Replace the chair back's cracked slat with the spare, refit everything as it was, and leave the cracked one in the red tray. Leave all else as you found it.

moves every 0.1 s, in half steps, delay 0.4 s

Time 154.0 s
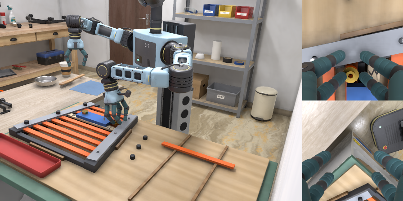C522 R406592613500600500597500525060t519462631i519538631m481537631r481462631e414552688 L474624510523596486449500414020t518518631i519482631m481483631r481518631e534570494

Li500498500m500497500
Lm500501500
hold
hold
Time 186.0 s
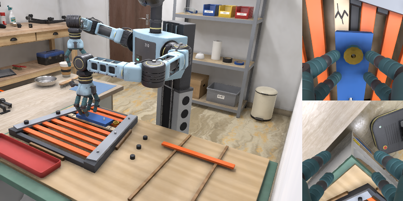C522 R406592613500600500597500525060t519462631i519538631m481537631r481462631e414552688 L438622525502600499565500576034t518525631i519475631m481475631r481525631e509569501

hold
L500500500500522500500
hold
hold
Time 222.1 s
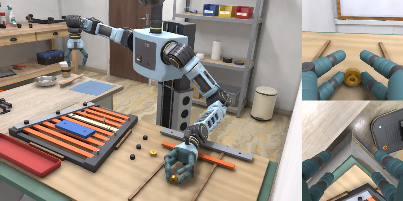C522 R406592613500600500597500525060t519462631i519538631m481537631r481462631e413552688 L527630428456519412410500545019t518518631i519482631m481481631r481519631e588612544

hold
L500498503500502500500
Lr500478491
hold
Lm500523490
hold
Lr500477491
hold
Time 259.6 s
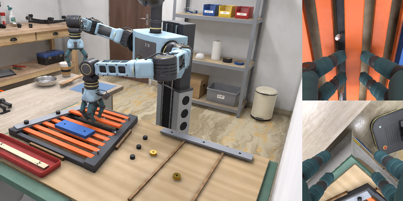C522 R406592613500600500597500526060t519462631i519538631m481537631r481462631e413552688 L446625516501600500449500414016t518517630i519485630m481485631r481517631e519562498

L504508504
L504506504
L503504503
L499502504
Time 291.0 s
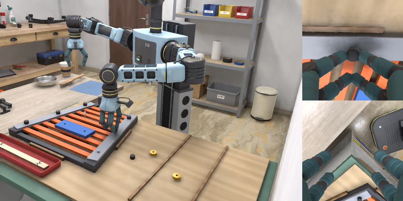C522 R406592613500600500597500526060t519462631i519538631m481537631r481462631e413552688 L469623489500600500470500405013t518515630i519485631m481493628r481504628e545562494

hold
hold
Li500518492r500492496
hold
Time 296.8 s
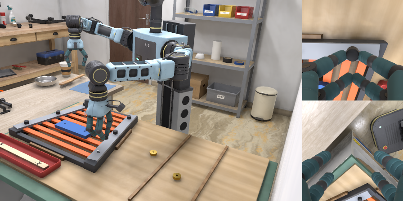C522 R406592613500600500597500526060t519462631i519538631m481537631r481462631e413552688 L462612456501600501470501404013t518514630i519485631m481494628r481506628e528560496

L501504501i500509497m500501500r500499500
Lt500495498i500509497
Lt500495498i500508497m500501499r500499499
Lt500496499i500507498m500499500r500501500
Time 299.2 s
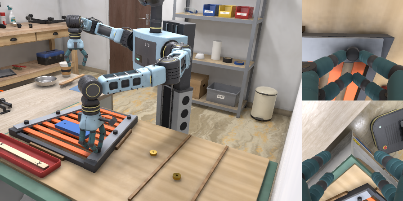C522 R406592613500600500597500526060t519462631i519538631m481537631r481462631e413552688 L458624455500600500470500405014t519515630i519485631m481493628r481506628e522565497

hold
Lt500497499i501505498m500502499r500499499
L501500501t501500500i500501500m500501500r500501500
Lt500502500i500498500m500498500r500502500
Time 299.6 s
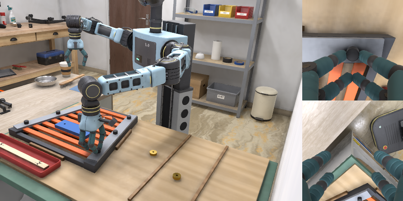C522 R406592613500600500597500526060t519462631i519538631m481537631r481462631e413552688 L457625455500600500470500405014t519515630i519485631m481493628r481506628e522565497

L501496501t500504500i500496500m500495500r500504500
L503478503t500506500i500494500m500490501r500509501
L503462503t500506501m500489502r500511502
L503464503t500502501i500497500m500491502r500510502
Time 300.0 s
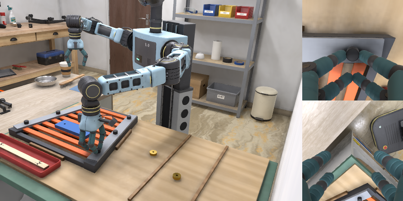C522 R406592613500600500597500526060t519462631i519538631m481537631r481462631e413552688 L457625455500600500470500404016t519516630i519484631m481493628r481508629e522565497

Lm500494502
Lm500496501r500504501
hold
hold
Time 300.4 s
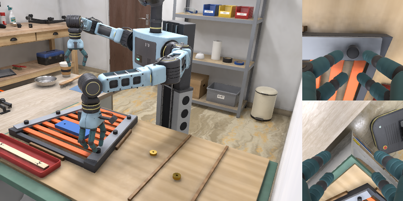C522 R406592613500600500597500526060t519462631i519538631m481537631r481462631e413552688 L458621455500600500470500405027t519522631i519479631m481484630r481516630e523564497

L501498501t500494500i500505500m500505500r500496500
Lm500505500r500495500
Lt500494500i500505500
Lt500494500i500505500m500505500r500495500
Lt500494500i500505500m500505500r500495500
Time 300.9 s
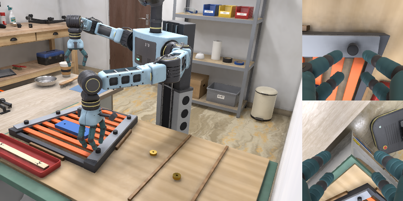C522 R406592613500600500597500526060t519462631i519538631m481537631r481462631e413552688 L458620455500600500470500404027t519521631i519478631m481479631r481521631e523563497

Lt500494500i500505500r500495500
Lt500494500i500505500m500505500r500495500
Lt500494500i500505500m500505500r500495500
Li500505500m500505500r500495500
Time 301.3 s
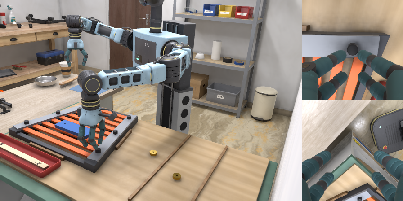C522 R406592613500600500597500526060t519462631i519538631m481537631r481462631e413552688 L458620455500600500470500404013t519513631i519484631m481485631r481515631e522563497

Li500505500m500505500r500495500
L501500501i500505500m500505500r500495500
L503508503500502500500t500489494i500516492m500515492r500485492
L503518503t500483490i500525485m500524486r500476486
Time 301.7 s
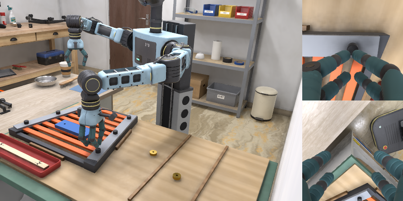C522 R406592613500600500597500526060t519462631i519538631m481537631r481462631e413552688 L458620455500600500470500405000t519506631i519490631m481491631r481510631e522563497

L503524503t500490495i500514493m500513493r500487493
L503524503t500497499i500504498m500503498r500497498
L501524501t500491496i500514493m500513493r500487493
L503530500t500476484i500537472m500535473r500465473
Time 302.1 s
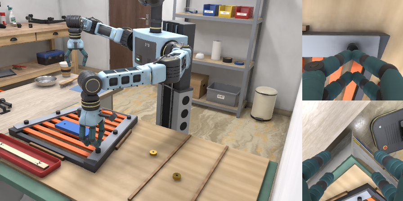C522 R406592613500600500597500526060t519462631i519538631m481537631r481462631e413552688 L458620455500600500470500405000t519504631i519493631m481494631r481506631e522563497

L503532500t500467474i500545456m500543458r500457458
L503534500t500470479i500542464m500539465r500460465
L503536497t500474483i500538470m500535471r500464471
L503534497t500478487i500534476m500531477r500469477
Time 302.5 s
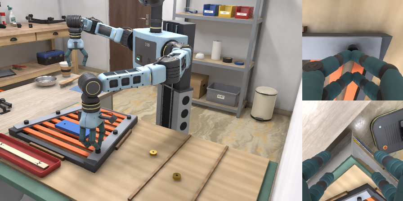C522 R406592614500600500597500526060t519462631i519538631m481537631r481462631e413551688 L458622456500600499469499405000t519503630i519493631m481495630r481505630e522564497

L503524497t500481490i500529481m500527482r500473482
L503510497t500485493i500524486m500522487r500478487
L499496499t500487494i500522488m500520489r500480489
L496484502t500486494i500524487m500521488r500479488
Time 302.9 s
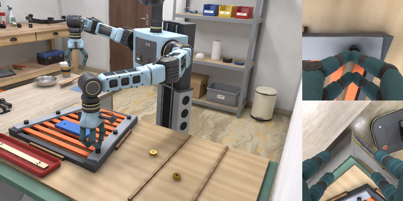C522 R406592614500600499597500526060t519462631i519538631m481537631r481462631e413551688 L458623456501600499469499405000t519502629i519493630m481495630r481505630e521564497

L486476506t499487493i500526485m500522486r500478486
L480472509i500527484m500523485r500476485
L485478510t500485491i500528484m500524485
L490488507t500484490i500529482m500525483r500475483
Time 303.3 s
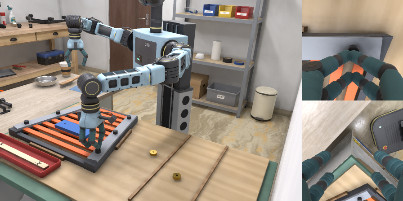C522 R406592613500600500597500526060t519462631i519538631m481537631r481462631e413552688 L457622455501600500469500405000t519502630i519492631m481495630r481505630e521564497

Lt500483490i500530482m500526483r500474483
Lt500483489i500531480m500527481r500473481
Lt500482489m500528481r500472481
Lt500485490i500528482m500525483r500475483
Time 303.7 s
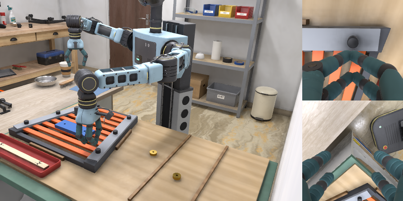C522 R406592613500600500597500526060t519462631i519538631m481537631r481462631e413552688 L455619456500600500469500405000t519502630i519492631m481495630r481505630e520563498

L507498513t500491494i500520489m500516490r500484490e510490498
L515496531t500498498i500510495m500507496r500493496e531490491
L527494559t500501500i500503498m500500499r500499499
L542494592t500501500r500499499
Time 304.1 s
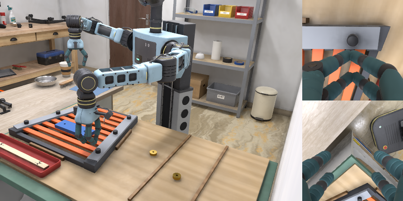C522 R406592613500600500597500526060t519462631i519538631m481537631r481462631e413552688 L454619456500600500469500405000t519502630i519492631m481495630r481505630e519563498

L553492619r500499499
L561492634
L558498628
L549508609
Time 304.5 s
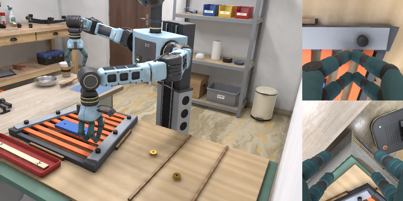C522 R406592613500600500597500526060t519462631i519538631m481537631r481462631e413552688 L456618462500600499469499405000t519504630i519492631m481493630r481506630e524561496

L535516577r500498499
L521520545
L509520520
L504518507m500503499
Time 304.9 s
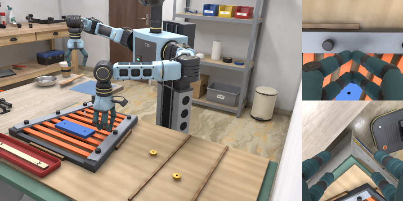C522 R406592613500600500597500526060t519462631i519538631m481537631r481462631e413552688 L465618482500600499470498405000t519505630i519492631m481493630r481507630e540561494

L503518503r500497499
L501520501
L501522501
L503528503t500492497i500511494m500510495r500490495
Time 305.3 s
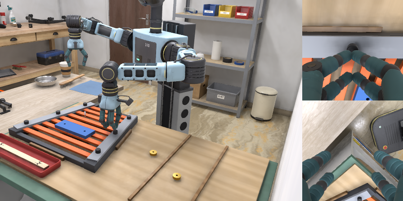C522 R406592613500600500597500526060t519462631i519538631m481537631r481462631e413552688 L469621489500600499470500405000t519505630i519492631m481493630r481507630e545562494

L501532501t500494499i500508497m500507497r500493497
L501534501
L501534501
L504536501t500495500
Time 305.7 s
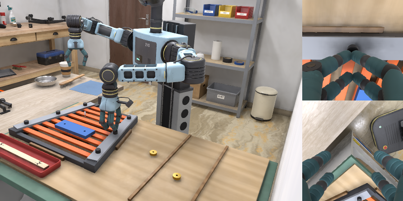C522 R406592614500600500597500526060t519462631i519538631m481537631r481462631e413552688 L468622490500600499469499405000t519504629i519491630m481494630r481506630e545563494

L504530501i500509498r500493498
L504518501t500494500m500507498
L501506501i500510497
L497492503
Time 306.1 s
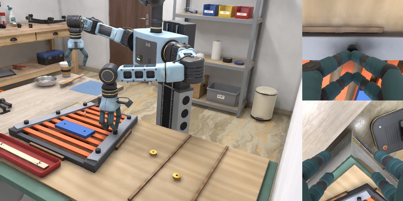C522 R406592614500600499597500526060t519462631i519538631m481537631r481462631e413552688 L468623490501600498469499405000t519503629i519491630m481494630r481506630e544563494

L492484506
L482476510t499496498i500511496m500508497r500492497
L480476509t499495497i500512495m500509496r500491496
L487482507t500494497i500514494m500510495r500489495
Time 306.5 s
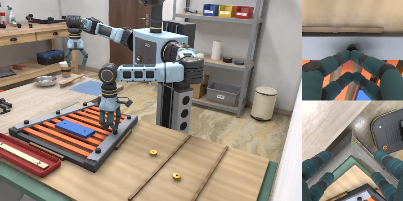C522 R406592613500600500597500526060t519462631i519538631m481537631r481462631e413552688 L468622489501600499469499405000t519502630i519491631m481494630r481506630e544563494

L495492506t500493496i500515493m500512494r500488494
Lt500492496i500516493m500513494r500487494
Li500517492m500514493r500486493
Lt500493497i500514494m500511495r500489495
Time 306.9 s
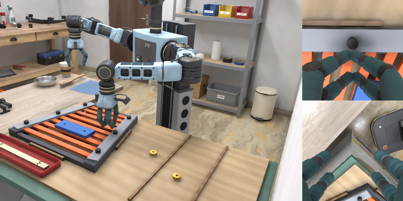C522 R406592613500600500597500526060t519462631i519538631m481537631r481462631e413552688 L466619491500600500469500405000t518503631i519491632m481494631r481506631e542562494

L502500504t500499499i500505497m500503498r500497498
L509498520
L520496540t500499499m500502498r500497498e516490501
L535494574i500505498
L547492605t500499499r500497499
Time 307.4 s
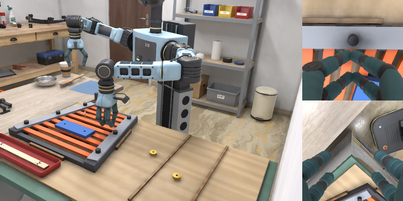C522 R406592613500600500597500526060t519462631i519538631m481537631r481462631e413552688 L465619491500600500470500405000t519503630i519492632m481494631r481506631e542562494

L556494627m500503499
L559494633
L553504616i500504498
L542512592
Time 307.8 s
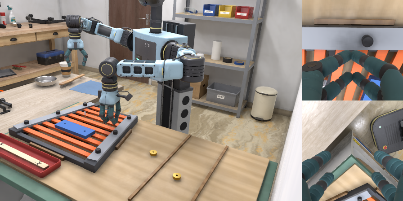C522 R406592613500600500597500526060t519462631i519538631m481537631r481462631e413552688 L468618498500600500470500405000t519504630i519491631m481493630r481506630e544561494

L527520559
L514522529
L506520511
L503518503
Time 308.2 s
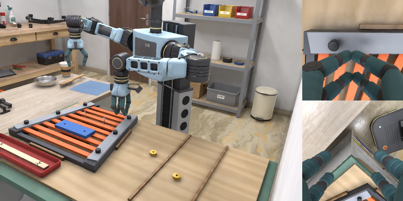C522 R406592613500600500597500526060t519462631i519538631m481537631r481462631e413552688 L477618518500600499469499405000t519505630i519492631m481493630r481506630e549561494

L501518501
L501520501
L501526501t500483490i500526484m500526484r500475484
L503530500t500477486i500534476m500533476r500467476
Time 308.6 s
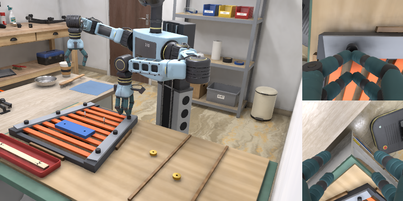C522 R406592613500600500597500526060t519462631i519538631m481537631r481462631e413552688 L479622524500600500469500405000t519505630i519492631m481493630r481506630e550562494

L501532499m500533475r500467475
L501534496t500478486i500534476m500533475r500467475
L501536496t500477486i500534475m500534474r500466474
L501534496t500476485i500535474m500534473r500465473
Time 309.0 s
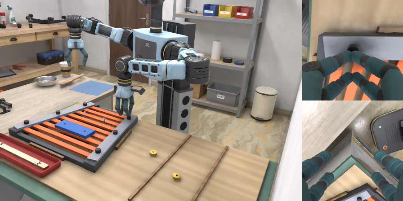C522 R406592614500600500597500526060t519462631i519538631m481537631r481462631e413552688 L479623524501600499469500405000t519504629i519493629m481495630r481505630e549562494

R500500494 L500502494500500500500t500475485i500537473m500535472r500464471
Lt500475484i500537472m500536470r500464470
Lt500474483i500538470m500537469r500463469
Li500540468m500538468r500462468
